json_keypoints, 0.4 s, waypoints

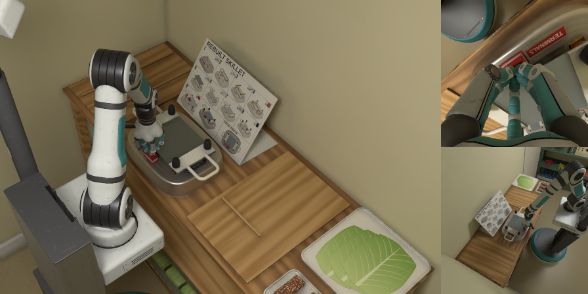R 381 294 109, 1 0 -100, 100 -1 1, 5, tips 0 -10 147, 11 -3 147, 7 9 147, -6 9 147, -12 -4 147. Base. Camera -269 -794 1556, 44 49 -75, 77 -64 4
{"arm": {"points": [380.5, 293.9, 228.9, 368.6, 294.6, 108.8, 393.8, 294.2, 109.0], "thumb": [0.0, -9.6, 146.8], "index": [11.2, -3.4, 147.3], "middle": [7.0, 9.1, 147.3], "ring": [-6.3, 8.6, 147.0], "little": [-11.7, -3.7, 147.3]}, "base": [0.0, 0.0, 0.000]}

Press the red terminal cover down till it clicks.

{"arm": {"points": [375.4, 295.2, 257.2, 355.1, 295.7, 137.2, 396.6, 295.1, 137.3], "thumb": [0.0, -20.4, 146.7], "index": [17.5, -5.9, 145.9], "middle": [11.8, 16.0, 146.7], "ring": [-11.6, 16.6, 146.6], "little": [-15.5, -5.5, 145.5]}, "base": [0.2, 0.3, 0.000]}
